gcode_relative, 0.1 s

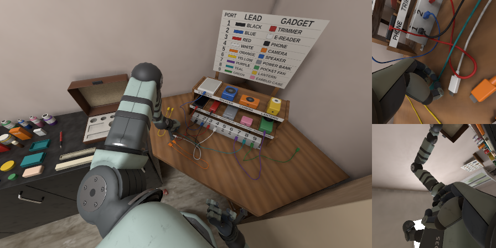R 230 7 1011, 13 1 99, -20 98 1, 14, tips 15 21 91, 14 58 92, 6 36 62, -9 34 55. L 457 434 799, 1 18 -98, -100 5 0, 0, tips 15 -29 91, 16 -45 92, 5 -36 62, -8 -34 55. Base. Head 40 49. Camera 112 51 1463, 50 42 -76, 64 -77 0

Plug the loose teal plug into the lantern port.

T1 G91 G1 X0.0 Y0.0 Z0.0 A0.0 B0.0 C0.0 S14.0
T2 G91 G1 X0.0 Y0.0 Z0.0 A0.0 B0.0 C0.0 S0.5
T2 M100 (thumb) -0.1 -2.6 -1.7
T2 M100 (index) 0.2 2.4 -1.7
T2 M100 (middle) 0.1 0.1 -1.6
T2 M100 (ring) 0.0 0.0 -1.9
